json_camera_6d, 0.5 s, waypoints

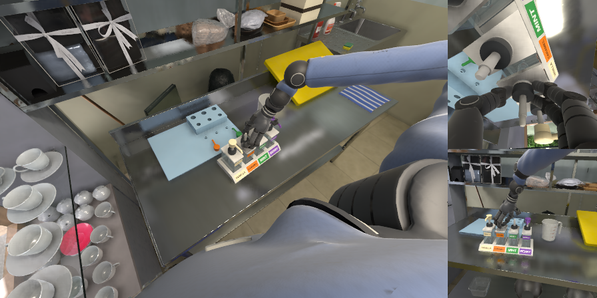R 107 -45 835, -41 58 70, 10 79 -60, 34, tips 0 -29 176, 15 27 178, -15 27 178. Head -24 53. Camera 807, 0 -59 -80
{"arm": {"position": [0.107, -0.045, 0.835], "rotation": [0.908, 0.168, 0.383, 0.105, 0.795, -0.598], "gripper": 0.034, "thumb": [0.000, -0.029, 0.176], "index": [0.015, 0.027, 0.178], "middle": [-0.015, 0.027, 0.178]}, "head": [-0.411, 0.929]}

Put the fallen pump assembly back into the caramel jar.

{"arm": {"position": [0.107, -0.044, 0.835], "rotation": [0.908, 0.169, 0.384, 0.104, 0.796, -0.596], "gripper": 0.042, "thumb": [0.000, -0.034, 0.176], "index": [0.015, 0.032, 0.177], "middle": [-0.015, 0.033, 0.178]}, "head": [-0.410, 0.928]}
